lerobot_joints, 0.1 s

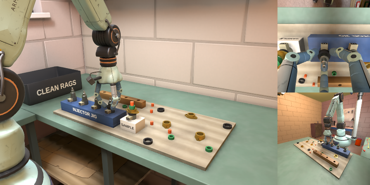R joints -20 12 124 -5 36 -53, 348 129 82, 0 0 -100, 23 97 0, 29, tips 0 -22 146, 20 12 146, -19 12 146. Torso joints 268. Base. Camera -40 -561 398, 57 76 -33, 79 -61 -2
{"j1.pos": -19.8, "j2.pos": 12.4, "j3.pos": 124.0, "j4.pos": -4.8, "j5.pos": 36.2, "j6.pos": -53.5, "grip.pos": 20, "thumb_x.pos": 0.0, "thumb_y.pos": -21.8, "thumb_z.pos": 146.3, "index_x.pos": 19.9, "index_y.pos": 12.0, "index_z.pos": 146.4, "middle_x.pos": -18.8, "middle_y.pos": 12.4, "middle_z.pos": 145.9, "t1.pos": 268.2, "forward.pos": 0.0, "left.pos": 0.0, "turn_left.pos": 0.0}

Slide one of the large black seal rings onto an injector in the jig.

{"j1.pos": -19.8, "j2.pos": 12.5, "j3.pos": 124.0, "j4.pos": -4.8, "j5.pos": 36.0, "j6.pos": -53.5, "grip.pos": 28, "thumb_x.pos": 0.0, "thumb_y.pos": -27.8, "thumb_z.pos": 146.3, "index_x.pos": 24.2, "index_y.pos": 14.6, "index_z.pos": 146.6, "middle_x.pos": -24.8, "middle_y.pos": 14.4, "middle_z.pos": 145.9, "t1.pos": 268.2, "forward.pos": -0.1, "left.pos": 0.0, "turn_left.pos": 0.0}
